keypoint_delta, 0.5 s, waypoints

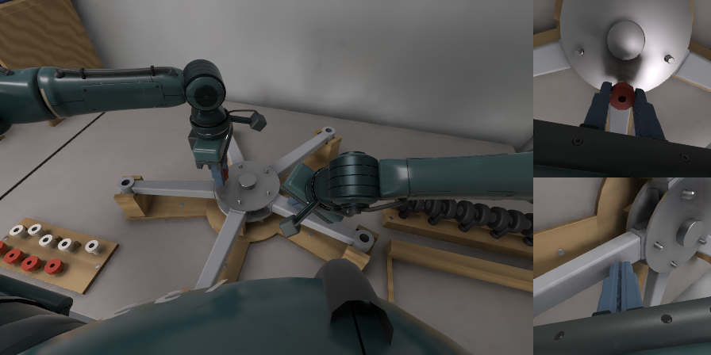R 59 426 305, -26 85 45, -80 -45 39, 2. L -99 408 365, 0 100 0, -10 0 -99, 27. Base. Head 15 49. Camera 528, 0 75 66, 100 0 0

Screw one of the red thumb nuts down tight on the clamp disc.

R499514502506506494498502498 L498508502505500510503500490 B500500500
